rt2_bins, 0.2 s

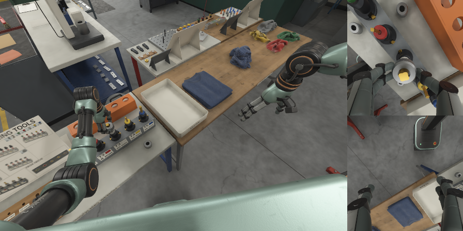R 394 -397 419, 0 0 -100, 0 100 0, 126, tips 0 -75 146, 12 74 147, -12 74 147. L 568 266 214, 0 0 -100, 99 -16 0, 41, tips 0 29 145, 12 -30 147, -12 -29 146. Base. Camera 125 -13 875, 56 -9 -82, -16 -99 0

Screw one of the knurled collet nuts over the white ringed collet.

0 128 128 128 128 128 128 0 128 128 128 128 128 128 128 128 128 128 128 112 128 129 128 202 128 128 128 128 128 128 128 128 128 128 128 128
